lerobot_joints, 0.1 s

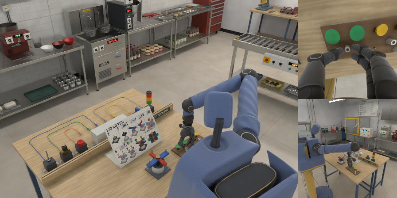R joints 112 52 -127 130 -69 -3 -106, 569 -312 60, 1 -4 -100, -2 -100 4, 23, tips 0 -24 176, 15 21 178, -15 21 178. Torso joints 729. Base. Camera -508 672 1372, 72 -44 -53, -53 -85 -1
{"j1.pos": 111.9, "j2.pos": 51.9, "j3.pos": -127.2, "j4.pos": 129.7, "j5.pos": -68.7, "j6.pos": -3.1, "j7.pos": -105.7, "grip.pos": 15, "thumb_x.pos": 0.0, "thumb_y.pos": -23.7, "thumb_z.pos": 176.1, "index_x.pos": 15.2, "index_y.pos": 21.4, "index_z.pos": 177.9, "middle_x.pos": -15.2, "middle_y.pos": 21.4, "middle_z.pos": 178.2, "t1.pos": 729.0, "forward.pos": 0.0, "left.pos": 0.0, "turn_left.pos": 0.0}

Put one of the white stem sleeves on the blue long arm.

{"j1.pos": 110.1, "j2.pos": 51.8, "j3.pos": -127.0, "j4.pos": 129.2, "j5.pos": -68.0, "j6.pos": -4.7, "j7.pos": -105.9, "grip.pos": 9, "thumb_x.pos": 0.0, "thumb_y.pos": -20.4, "thumb_z.pos": 176.1, "index_x.pos": 15.2, "index_y.pos": 17.4, "index_z.pos": 177.9, "middle_x.pos": -15.2, "middle_y.pos": 17.0, "middle_z.pos": 178.3, "t1.pos": 729.6, "forward.pos": 0.0, "left.pos": 0.0, "turn_left.pos": 0.0}
